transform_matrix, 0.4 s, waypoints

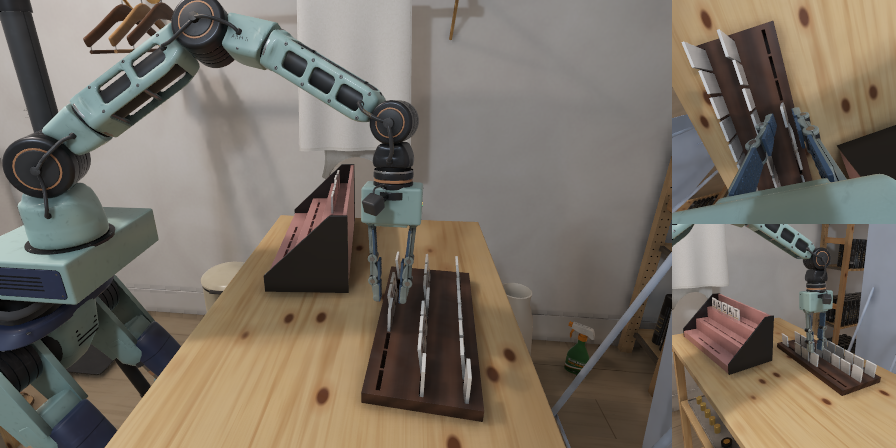R 632 -7 95, 0 -12 -99, -100 7 -1, 31. Base. Camera 647 -647 482, -15 91 -38, 99 15 -3
matrix: -0.069 -0.998 0.002 0.632 -0.990 0.068 -0.122 -0.007 0.122 -0.011 -0.993 0.095; gripper: 0.031
base: 0.000 0.000 0.000

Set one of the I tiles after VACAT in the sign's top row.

matrix: -0.076 -0.997 -0.006 0.634 -0.987 0.077 -0.140 -0.006 0.140 -0.005 -0.990 0.069; gripper: 0.030
